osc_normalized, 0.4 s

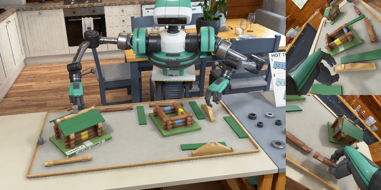R 486 -489 870, 0 -1 -100, 96 28 0, 15, tips 15 31 124, 24 61 125, 7 61 125, -10 40 60, -21 40 55. L 500 215 912, 1 1 -100, -61 79 1, 32, tips 15 -23 124, 23 -70 125, 6 -70 125, -10 -40 66, -21 -39 60. Base. Camera 1932 46 1627, -90 -12 -42, -11 99 -4

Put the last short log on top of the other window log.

[0.017, 0.492, 0.181, 0.010, -0.003, 0.034, 1.00, 0.000, 0.000, 0.000, 0.000, 0.000, 0.000, 0.000, 0.000, 0.000, 0.001, 0.008, -0.015, -0.004, -0.001, -0.016, 0.000, 0.000, 0.000, 0.000, 0.000, 0.000, 0.33, 0.000, 0.000, 0.000, 0.000, 0.000, 0.000, 0.000, 0.000, 0.000, 0.000, 0.000, 0.000, 0.000, 0.000, 0.000, 0.000, 0.000, 0.000]
